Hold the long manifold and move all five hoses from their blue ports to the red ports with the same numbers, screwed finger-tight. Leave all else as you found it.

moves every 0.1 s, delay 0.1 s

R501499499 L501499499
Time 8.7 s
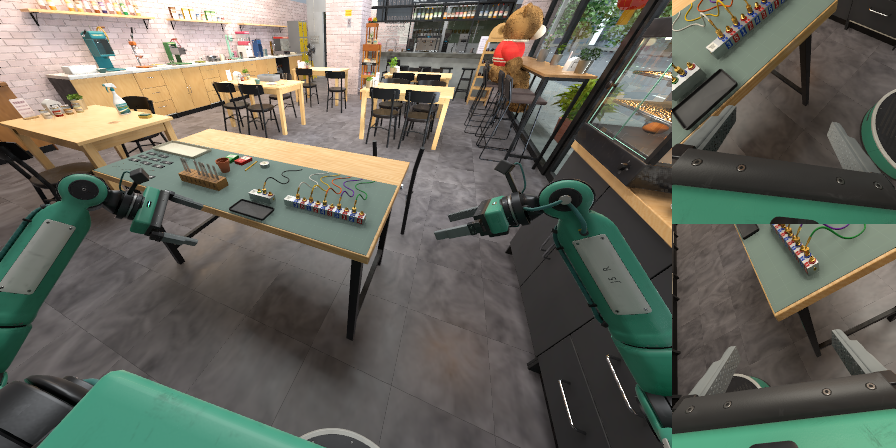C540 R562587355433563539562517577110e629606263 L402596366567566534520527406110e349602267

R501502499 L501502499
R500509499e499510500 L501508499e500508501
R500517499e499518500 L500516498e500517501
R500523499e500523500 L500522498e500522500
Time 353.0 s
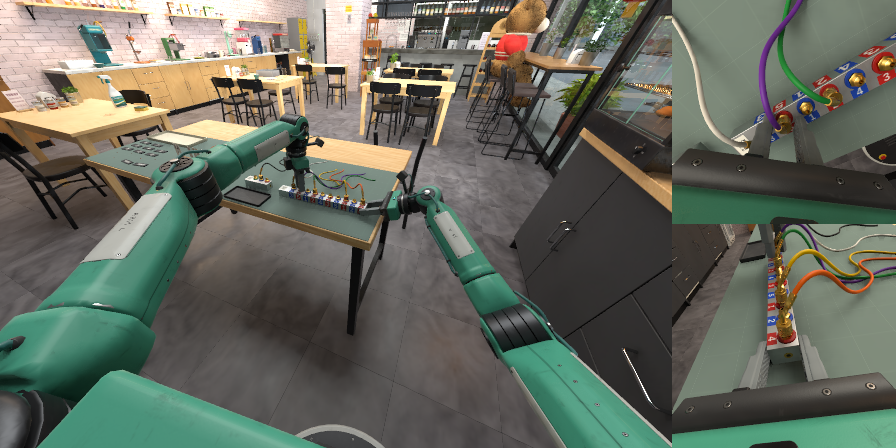C540 R522615406414537535538500592035e586613296 L467611429500600498533499406018e425560346

L500498498500479500500
L501498498500456501500
L501499498500446500500
L501499498501444500500
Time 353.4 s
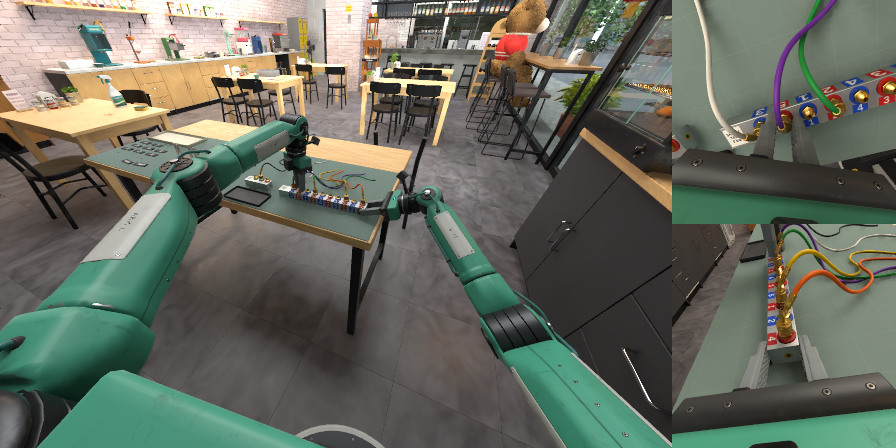C540 R522615406414537535538500592035e586613296 L467611429500600498576499435018e425560346

L500499499500444501500
L501498499500444501500e509498501
L501498498500444500500
L500498498500452500492
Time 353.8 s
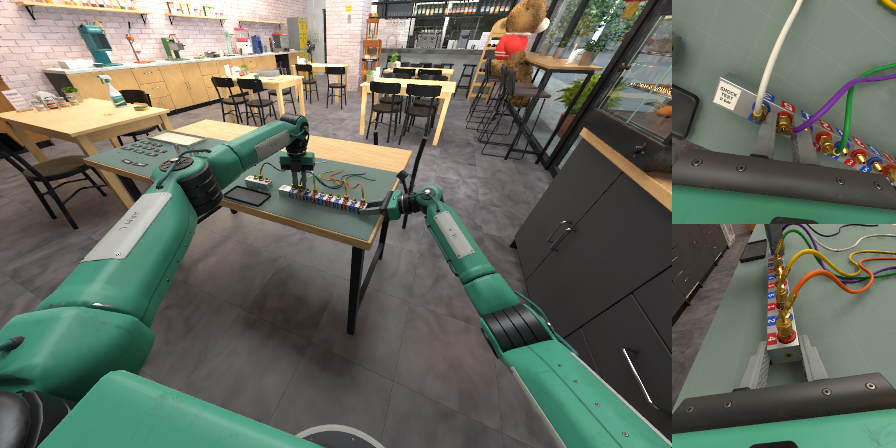C540 R522615406414537535538500592035e586613296 L467611429500600498599500513018e425559346

L499499498500491500500
L500500499501532500500
L500500498500552500500
L500500498500556500493
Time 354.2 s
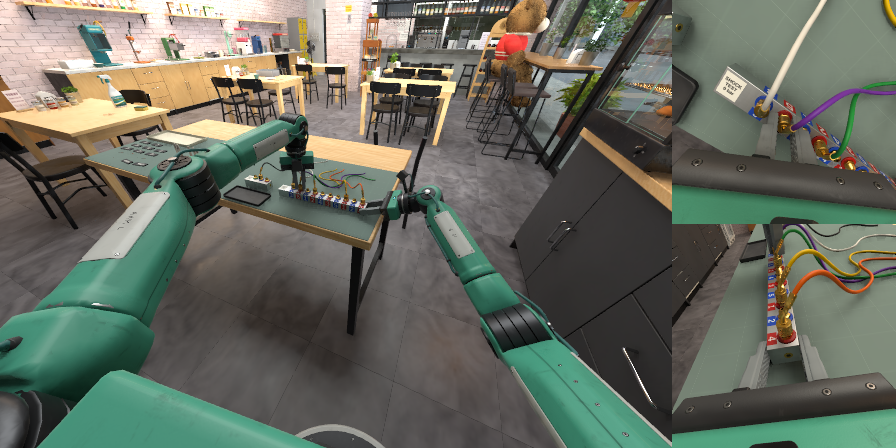C540 R522615406414537535538500592035e586613296 L467611429500600499599500488015e425559346

L500500498500556500500
L500500499500556500500
L500499499500556500500
L500499499500552500510
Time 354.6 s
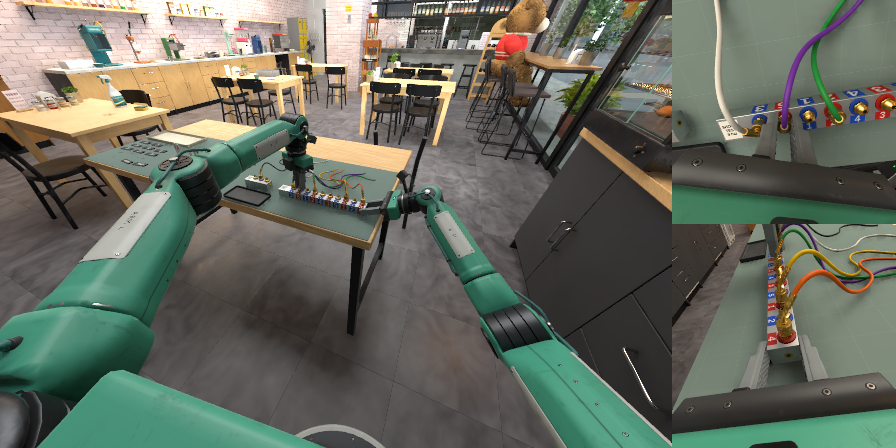C540 R522615406414537535538500592035e586613296 L467611429500600498557499418015e425559346

L500499499500533500503
hold
hold
hold
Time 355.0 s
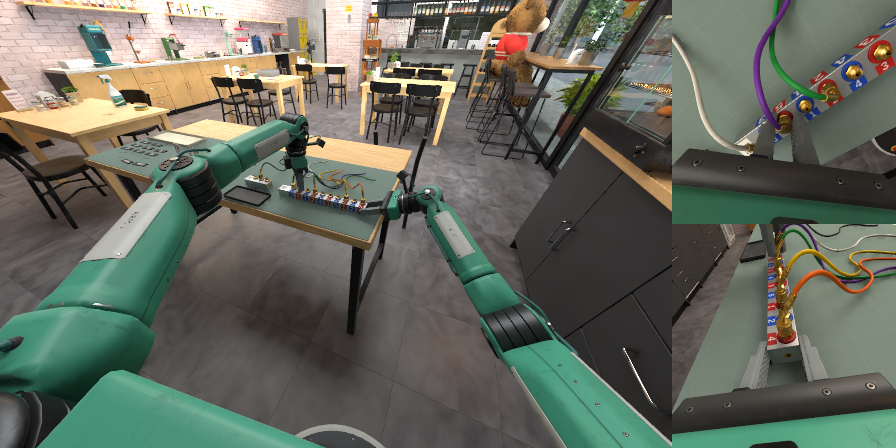C540 R522615406414537535538500592035e586613296 L467611429500600498531499405018e425559346

hold
L500499498
hold
hold
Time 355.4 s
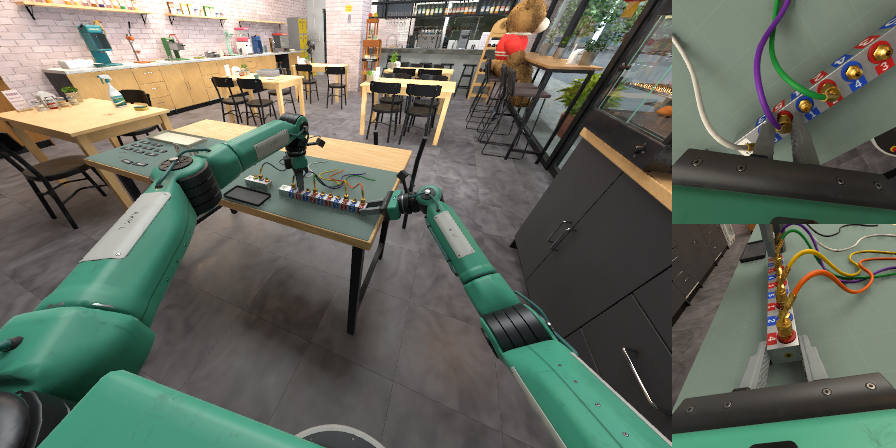C540 R522615406414537535538500592035e586613296 L467611429500600498532499405018e425559346

hold
L501499498
L501499498500497500500
L500499498500478500500
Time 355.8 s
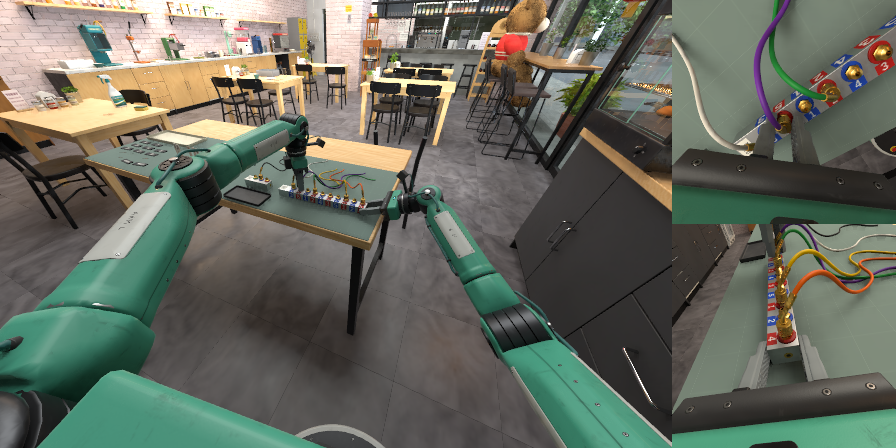C540 R522615406414537535538500592035e586613296 L467611429500600498533499406018e425559346

L500499498500456500500
L500499498501447500500
L501498498501445500500
L501498498500444500500
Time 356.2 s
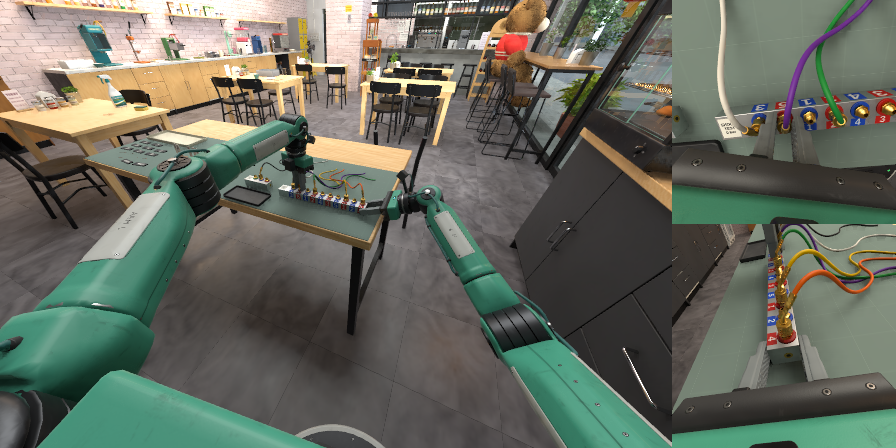C540 R522615406414537535538500592035e586613296 L467611429500600499588499452018e424559346

L501498499500444500500
L501499499500445500500
L501499498500453500492
L500499498500491500500
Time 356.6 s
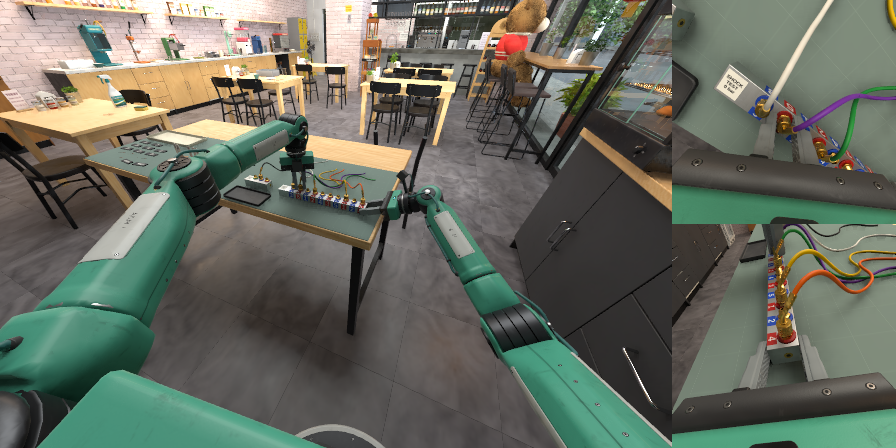C540 R522615406414537535538500592035e586613296 L467611429500600499596500529018e424559346

L500498498500532500492
L500498498500552500493
L500498498500555500500
L500498498500556500500
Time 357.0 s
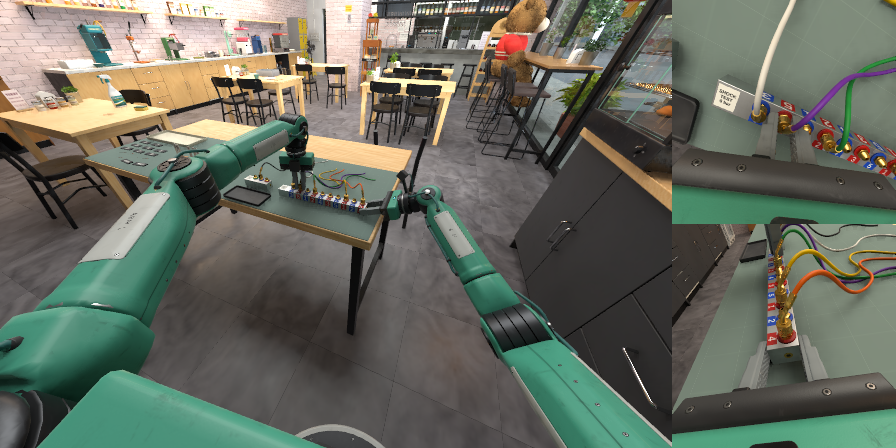C540 R522615406414537535538500592035e586613296 L467611429500600498595499468015e425559346

L500498498500556500500
L500498498500556500500
L500498498500552500510
L500498498500532500503
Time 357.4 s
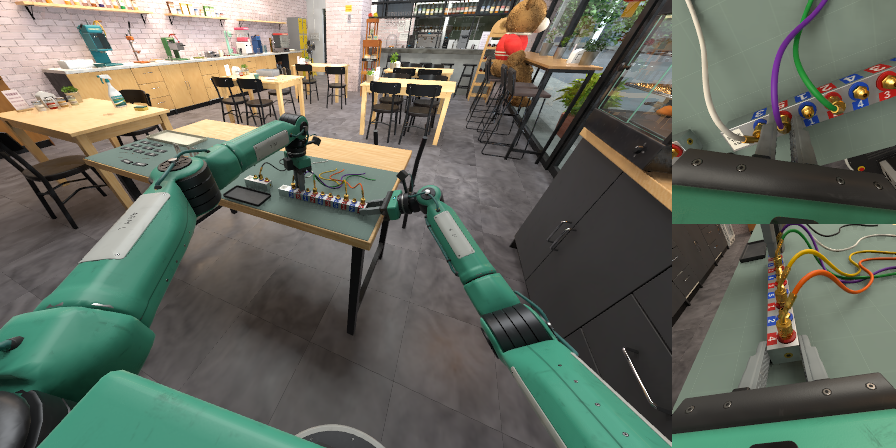C540 R522615406414537535538500592035e586613296 L467611429500600498541499409023e425559346

L500498498500508500500
L501499499500478500500
L501499499500456500500
L501499498500446500500
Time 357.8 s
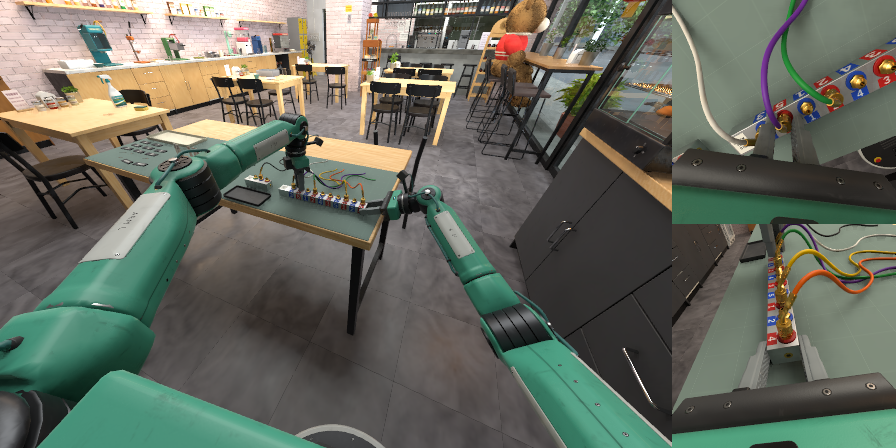C540 R522615406414537535538500592035e586613296 L467611429500600498561499421018e425559346

L500499498500444500500
L500499498500444500500
L500499498500445501500
L500499499500445501500
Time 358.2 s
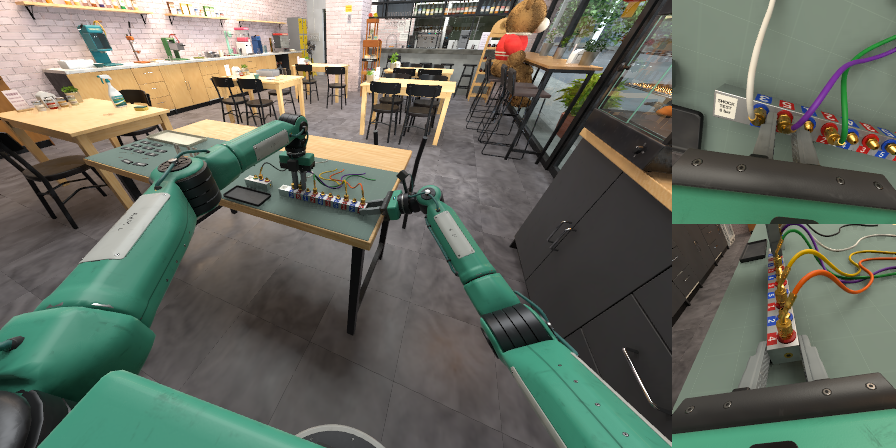C540 R522615406414537535538500592035e586613296 L467611429500600498600500492018e425559346

L501499499501452500492
L501498498501491500500
L500498498500532500500
L500498498500552500500
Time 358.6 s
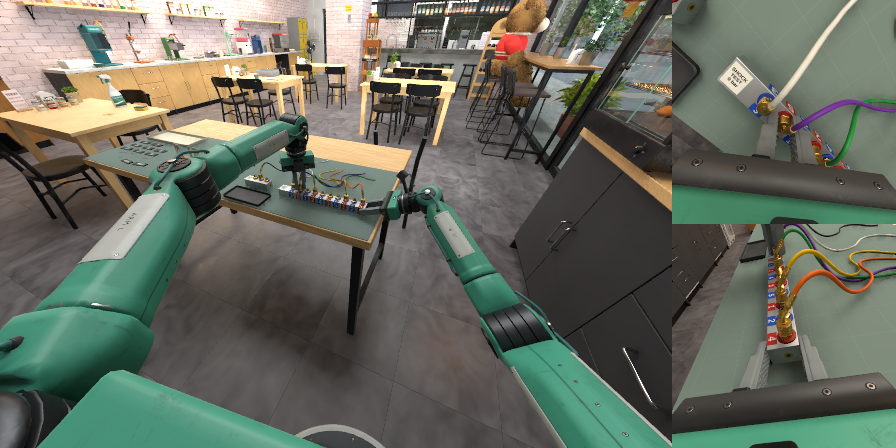C540 R522615406414537535538500592035e586613296 L467611429500600499600500508015e425560346

L500498498500556500493
L500498498500556500500
L500498498500555500500
L500498498500556500500
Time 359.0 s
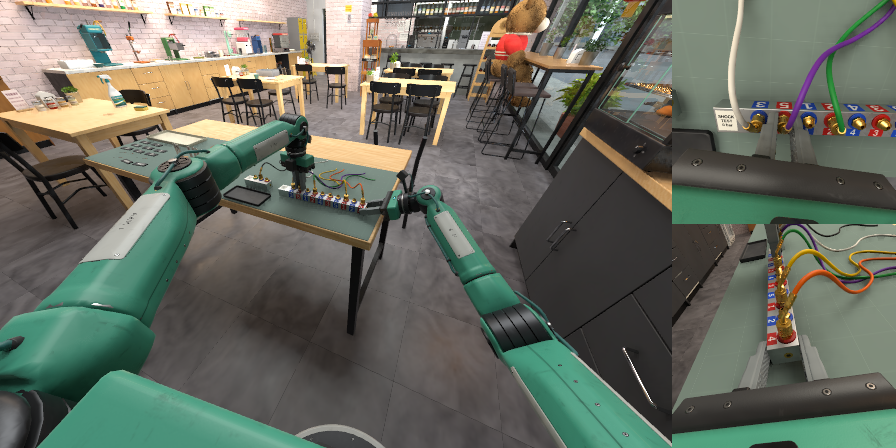C540 R522615406414537535538500592035e586613296 L467611429500600499573499431015e425559346

L500498498500552500510
L500498498500533500503
L500498498500508500500
L501499498500479500500
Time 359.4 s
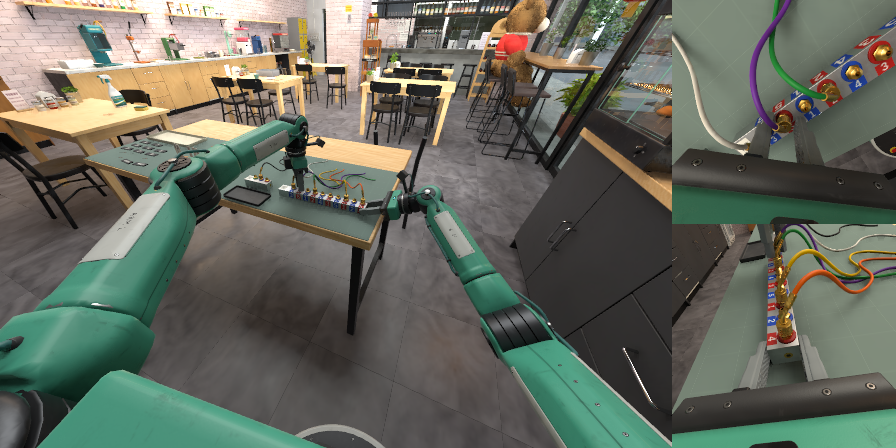C540 R522615406414537535538500592035e586613296 L467611429500600499533499406025e424559346

L501499498500456500500
L501499498500445500500e506497501
L500499498500444500500
L500498499500445501500
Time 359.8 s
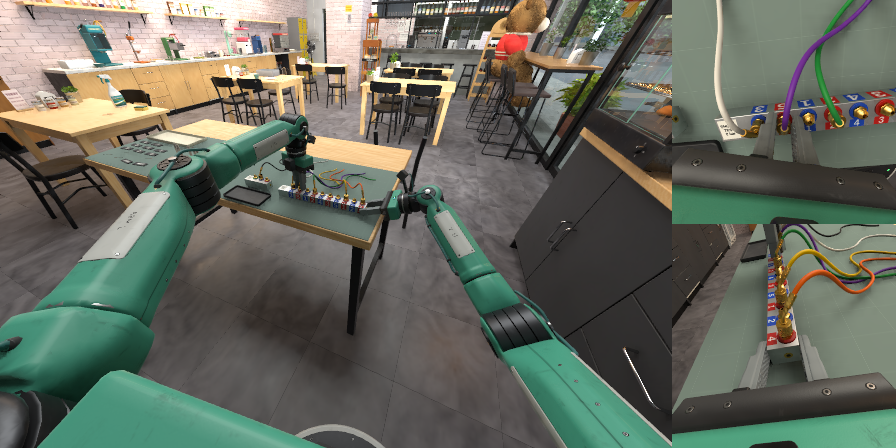C540 R522614405414537535538500593035e586613296 L467611429500600499588499452018e424558346

L500499499500444501500
L501499498500444500500
L500499498501452500492
L500499499500491500500
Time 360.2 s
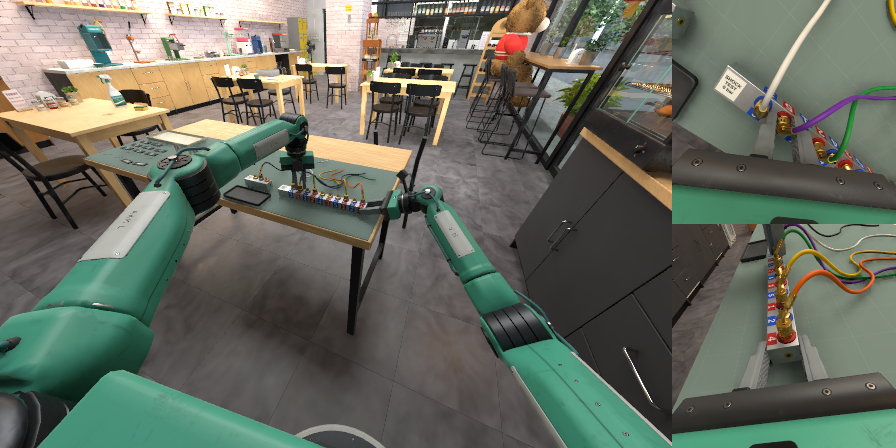C540 R522614406414537535538500593035e586613296 L467611429500600499596500529015e424558346

L501499499500533500493
L501499499500552500500
L500499498500556500500
L500499498500556500500
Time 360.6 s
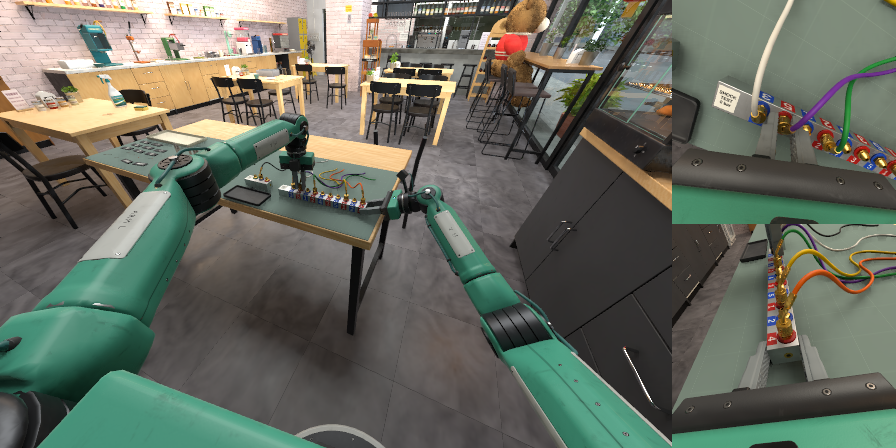C540 R522614406414537535538500593035e586613296 L467611429500600498594500467015e425558346

L500499498500556500500
L500499498500556499500
L500499499500552499510
L500498499500532500503
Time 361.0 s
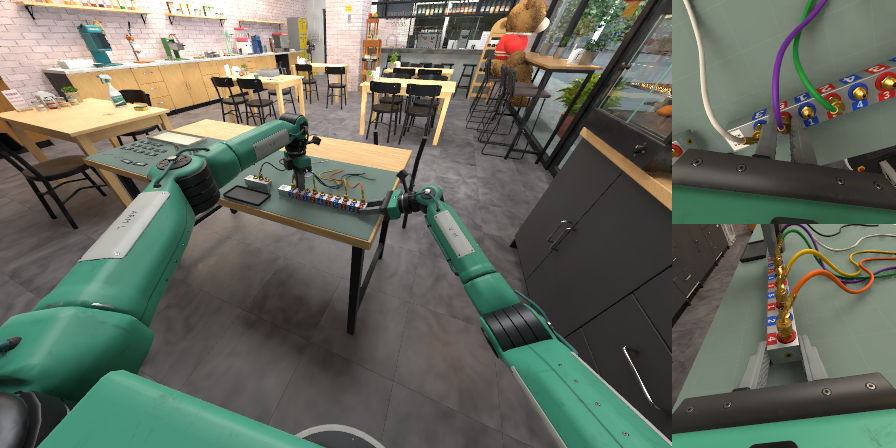C540 R522614406414537535538500593035e586613296 L467611429500600499540499409025e424558346

L501498498500508500500
L501498498500479500500
L500499498500456500500
L500499498500445500500
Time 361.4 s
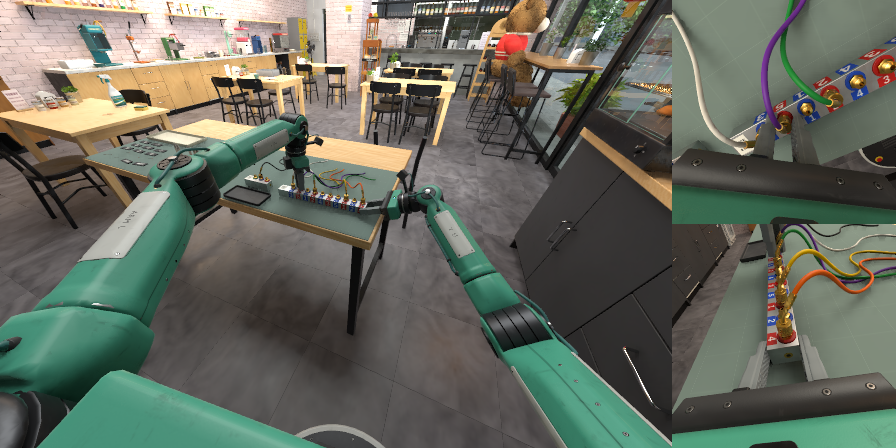C540 R522614406414537535538500593035e586613296 L467611429500600498561499420018e425558346

L500499499500444500500
L501499499500445501500
L501499498500444501500
L500498498500444500500
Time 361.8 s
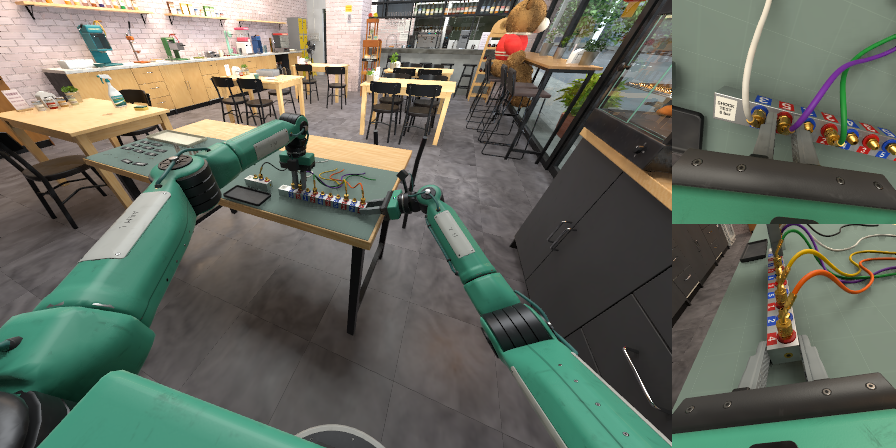C540 R522614406414537535538500593035e586613296 L467611429500600498600500492018e425558346

L500498498500452500492
L500499498500490500500
L501499498501532500500
L501499498501553500500
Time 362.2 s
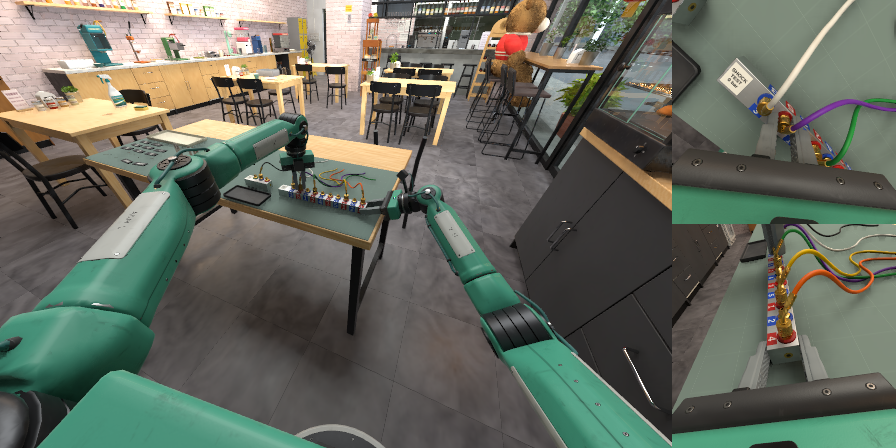C540 R522614406414537535538500593035e587613296 L467611429500600499600500508015e424558346

L500499498500556500493
L500499498500556500500
L500499498500556500500
L500499498500555500500
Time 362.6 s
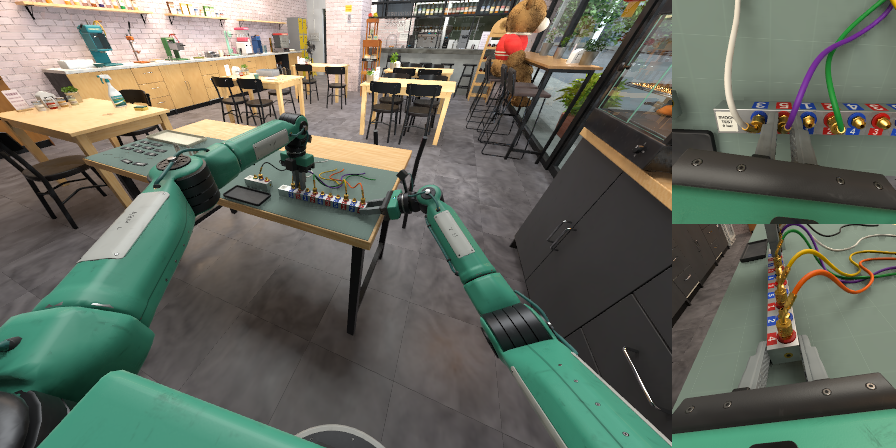C540 R522614406414537535538500593035e586613296 L467611429500600499573499431015e424559346

L500499499500552500510
L500499499500532500503
L500499499500511500500
L500499498500502500500
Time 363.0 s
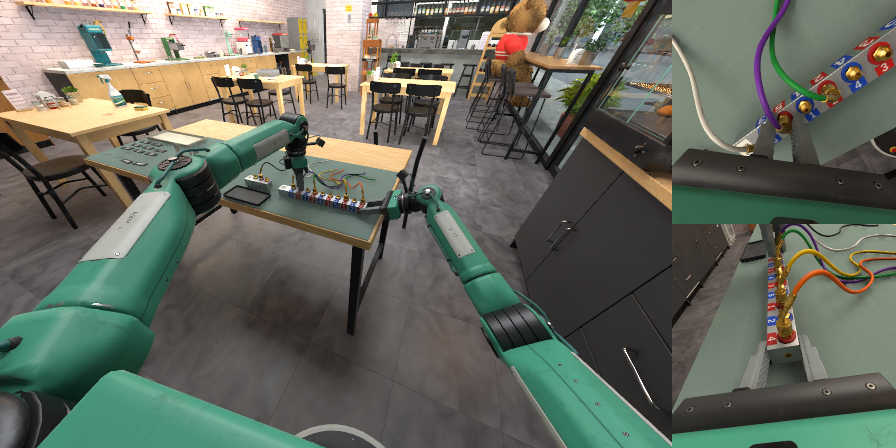C540 R522614406414537535538500593035e586613296 L467611429500600498531499405018e425559346

hold
hold
hold
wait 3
L501498498500497500500
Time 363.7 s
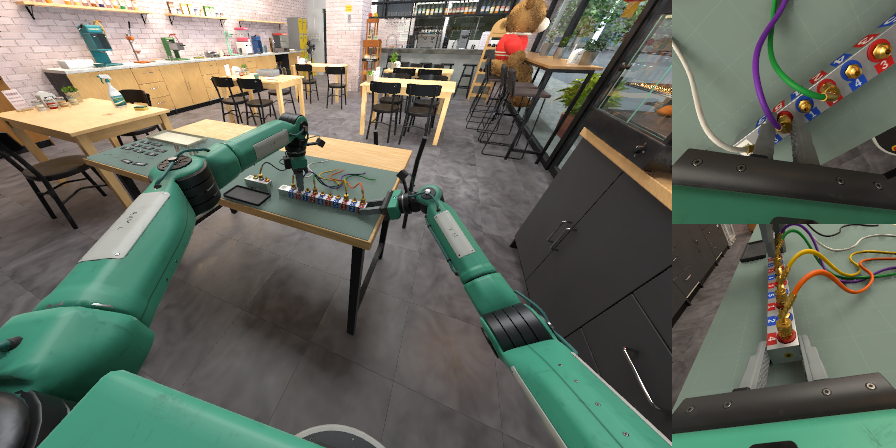C540 R522614406414537535538500593035e586613296 L467611429500600498530498405018e425559346

L501498498500481500500
L500498498500464500500
L500499498500456500500
L500499498500456501500
